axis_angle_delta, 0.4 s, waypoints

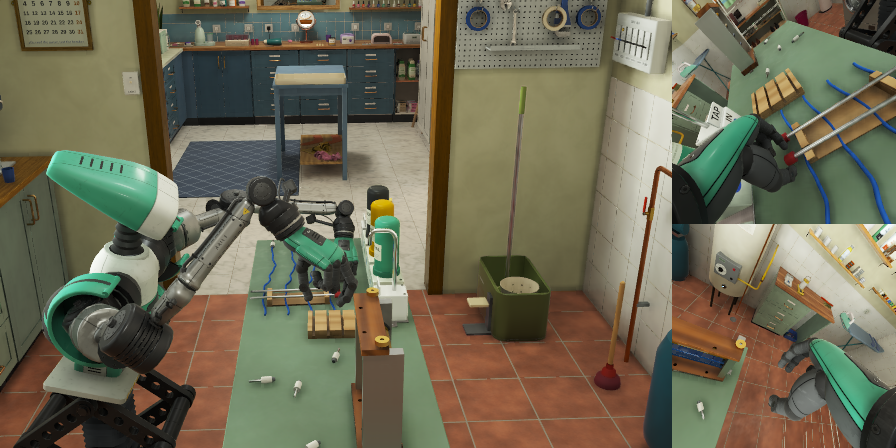R 551 -350 404, 0 0 -100, 98 -18 0, 44, tips 15 17 124, 24 76 125, 7 76 125, -10 40 66, -21 39 60. L 532 437 39, -8 -1 -100, -11 99 0, 16, tips 15 -25 124, 15 -69 126, 6 -43 74, -10 -40 66, -21 -39 60. Base. Camera 629 -1471 984, -5 93 -37, 100 5 -1

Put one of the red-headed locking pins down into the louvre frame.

right position: 0.0 0.0 0.0; thumb: 0.0 0.0 0.0; index: 0.0 0.0 0.0; middle: 0.0 0.0 0.0; ring: 0.0 0.0 0.0; little: 0.0 0.0 0.0
left position: -0.1 0.0 -1.0; gripper: 1.6; thumb: 0.0 0.0 0.0; index: 0.0 0.0 0.0; middle: 0.0 0.0 -0.1; ring: 0.0 0.0 0.0; little: 0.0 0.0 0.0
base: 0.0 0.0 0.0
